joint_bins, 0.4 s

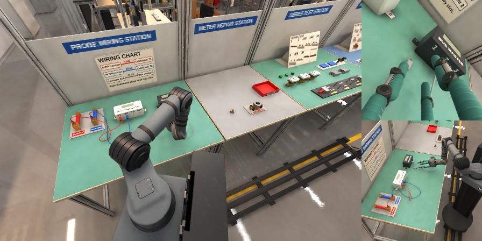R joints 53 64 79 112 -27 -85 106, 159 -612 75, 44 -80 -41, 19 -36 91, 48. Torso joints 882. Base. Camera -49 93 861, 10 -64 -76, -99 -15 0

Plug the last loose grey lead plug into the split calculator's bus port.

126 127 145 116 135 123 126 95 128 128 128 128
